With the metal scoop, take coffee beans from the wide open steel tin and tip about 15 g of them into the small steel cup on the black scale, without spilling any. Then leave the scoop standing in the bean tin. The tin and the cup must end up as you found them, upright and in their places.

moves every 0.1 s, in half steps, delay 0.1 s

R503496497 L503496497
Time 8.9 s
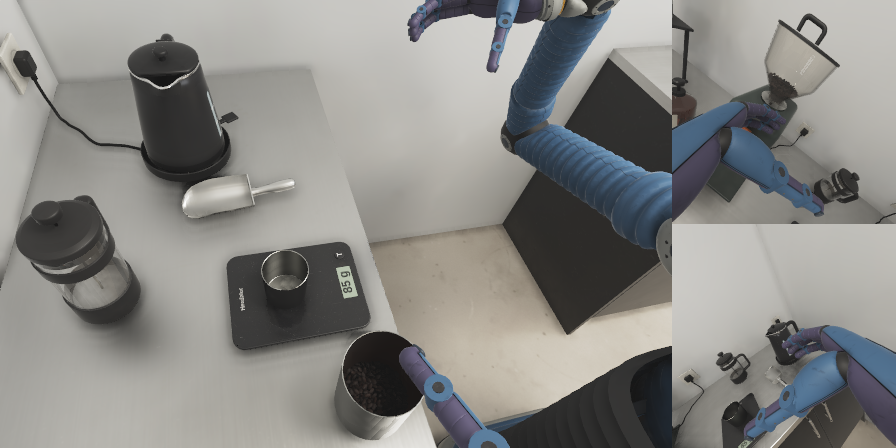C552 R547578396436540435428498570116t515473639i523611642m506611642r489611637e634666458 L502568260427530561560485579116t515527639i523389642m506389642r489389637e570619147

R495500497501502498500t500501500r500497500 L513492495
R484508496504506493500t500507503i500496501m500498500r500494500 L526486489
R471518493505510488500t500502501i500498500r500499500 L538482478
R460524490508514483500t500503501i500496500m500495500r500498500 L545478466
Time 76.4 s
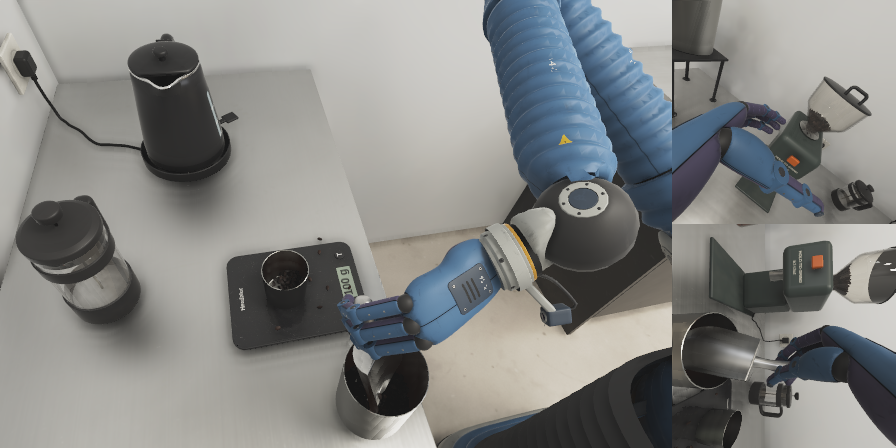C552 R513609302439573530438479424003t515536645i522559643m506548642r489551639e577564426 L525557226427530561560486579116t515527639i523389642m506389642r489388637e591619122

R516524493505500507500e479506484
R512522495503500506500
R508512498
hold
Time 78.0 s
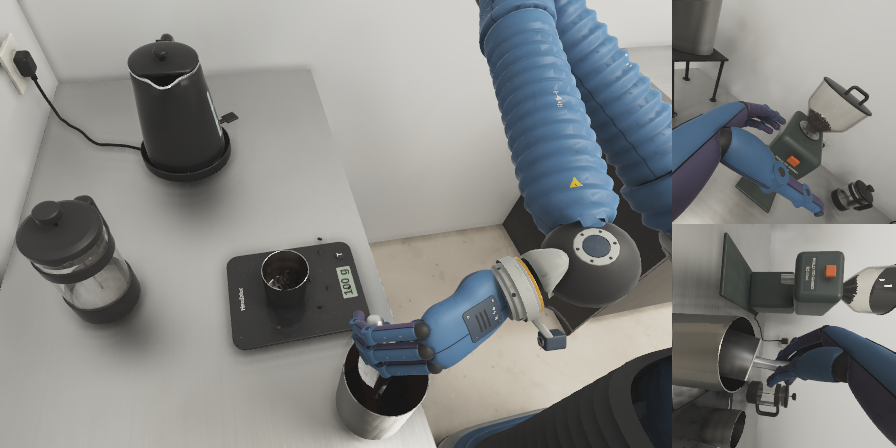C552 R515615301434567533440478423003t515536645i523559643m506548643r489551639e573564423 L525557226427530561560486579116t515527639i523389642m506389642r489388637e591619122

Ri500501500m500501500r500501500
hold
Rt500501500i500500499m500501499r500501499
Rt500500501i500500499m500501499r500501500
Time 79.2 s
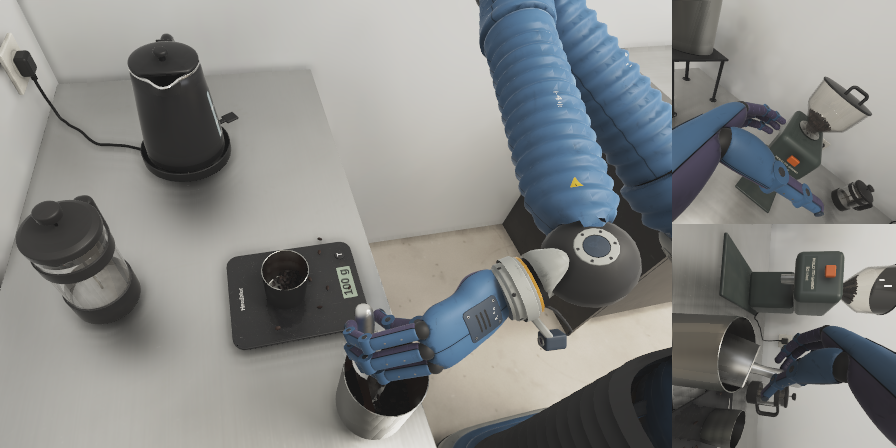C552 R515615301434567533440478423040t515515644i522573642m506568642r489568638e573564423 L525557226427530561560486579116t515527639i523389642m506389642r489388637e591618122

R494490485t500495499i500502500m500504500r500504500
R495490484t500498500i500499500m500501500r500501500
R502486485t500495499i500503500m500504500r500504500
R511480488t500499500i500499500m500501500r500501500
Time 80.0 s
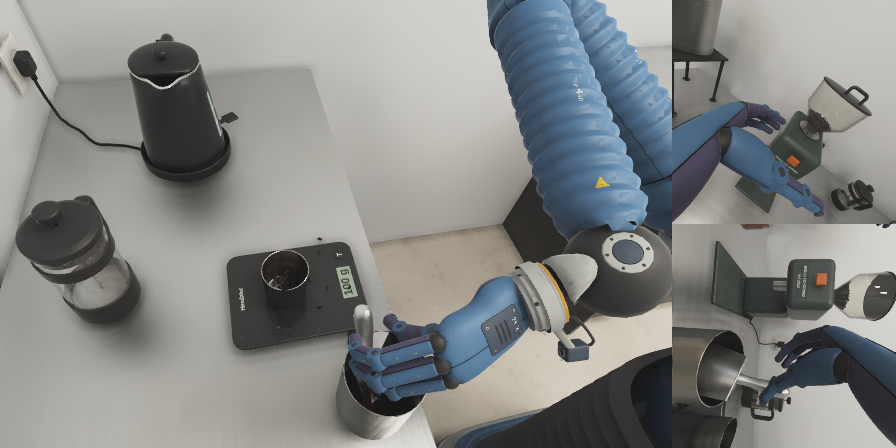C552 R518607295434567533440478423050t515509644i523574642m506575642r490575638e573556417 L525557226427530561560486579116t515527639i523389642m506389642r489388637e591619122

R538442485t500496499i500503500m500503499r500503500e512466486
R543432485t500499500i500501500m500501500r500501500e517462486
R543428485t500496499i500504500m500503500r500504500e518462487
R539434488t500499500i500501500m500501500r500501500e518468487
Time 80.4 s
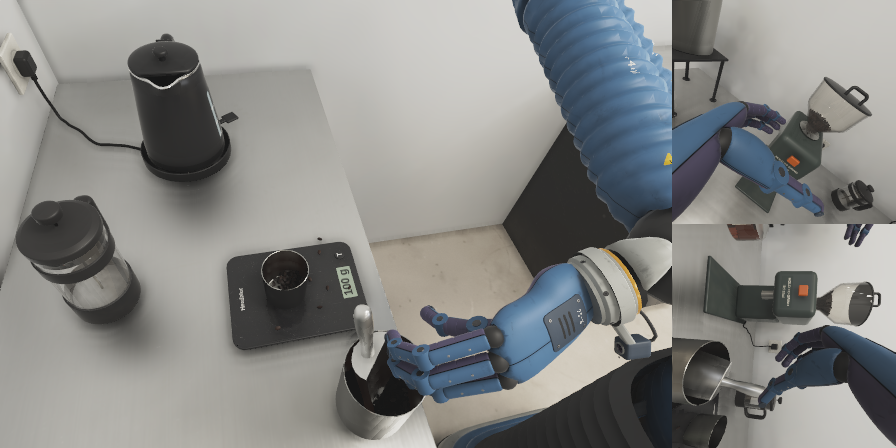C552 R525596292433567533440478423055t515507644i523576642m506577642r490577637e576550416 L525557226427530561560486579116t515527639i523389642m506389642r489388637e591618122

R531446490t500496499i500503500m500503500r500503500
R524460495t500495499i500504500m500504500r500504500
R515474497
Ri500502500r500502500
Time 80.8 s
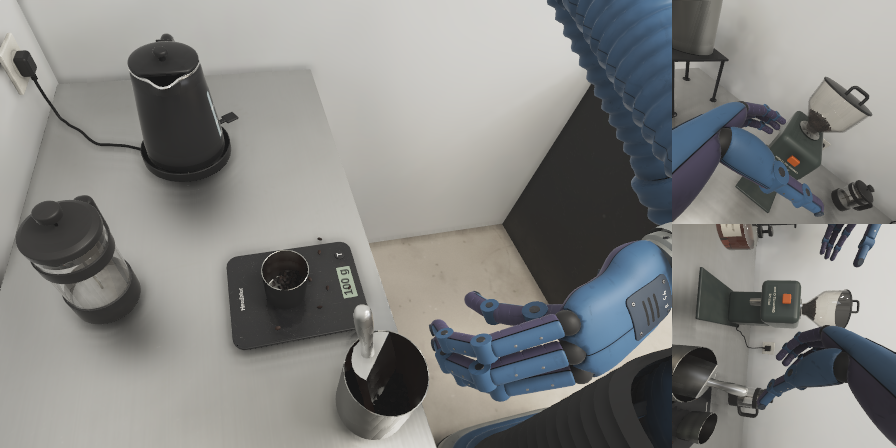C552 R532585290434567533440478423061t515504643i523580642m506580642r490581637e580544414 L525557226427530561560485579116t515527639i523389642m506389642r489388637e591619122

R503496499
Rt500499500
hold
hold
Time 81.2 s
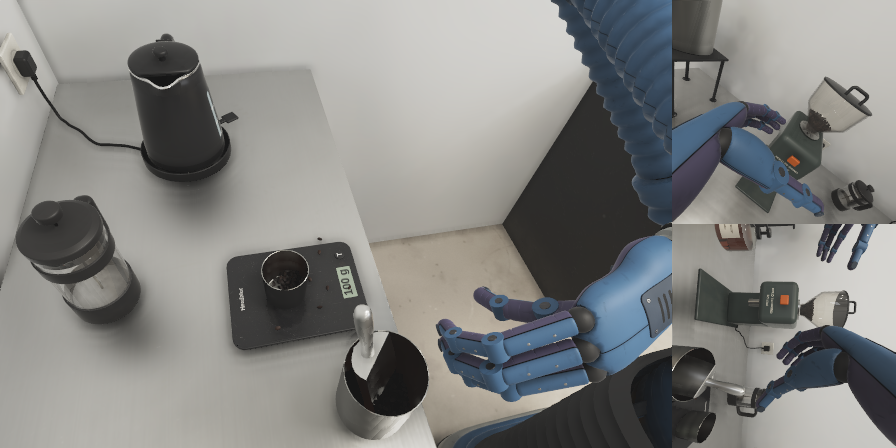C552 R532584289434567533440478423066t515501643i523582642m506582642r489583637e581543413 L525557226427530561560485579116t515527639i523389642m506389642r489388637e591619122

hold
hold
hold
hold
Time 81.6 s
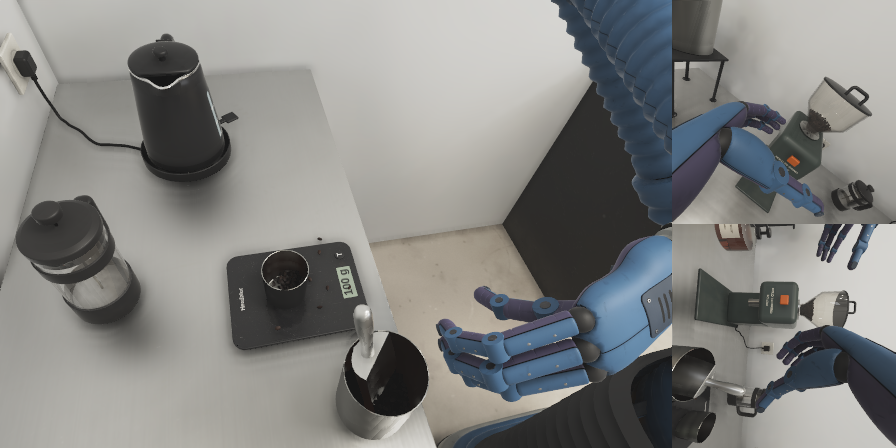C552 R532584289434567533440478423066t515501643i523582642m506582642r489583637e581543413 L525557226427530561560486579116t515527639i523389642m506389642r489388637e591619122

done
